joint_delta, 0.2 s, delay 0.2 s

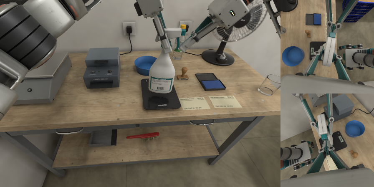R joints 77 38 -36 94 -127 125 -68, 585 -194 265, 13 60 -79, 98 -21 0, 0. L joints 102 -9 -63 43 -124 119 -85, 598 -135 266, -9 -42 -90, -98 21 0, 31. Torso joints 266. Camera 139 -6 476, 72 -5 -69, -7 -100 0

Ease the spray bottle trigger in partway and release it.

R501491497500496495509501 L502501500501501502500490
